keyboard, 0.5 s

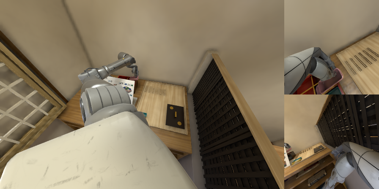R 152 639 -192, -37 52 77, 85 -14 50, 104, tips 9 -10 133, 25 112 135, 6 113 135, -11 113 131. L -58 591 772, 20 93 -31, -34 -23 -91, 0, tips 17 -42 135, 25 -57 134, 7 -56 133, -11 -44 71. Base. Head 64 48. Camera 764, 0 75 66, 100 0 0

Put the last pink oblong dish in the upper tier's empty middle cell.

L> a106 f3 w29 k1 l4
